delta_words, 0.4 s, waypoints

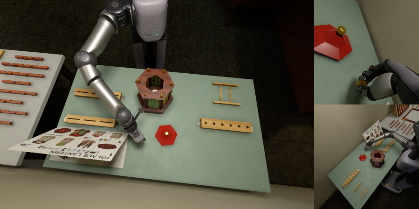R -81 803 111, 1 100 0, 56 0 -83, 8, tips 13 29 104, 20 49 106, 5 49 105, -9 34 50. Base. Camera 865, 1 93 36, 100 -1 0

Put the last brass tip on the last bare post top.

R right 8 up 104 away 53 ccw 10 close 8t501514496i498492497m499493497r500501498 B500500500
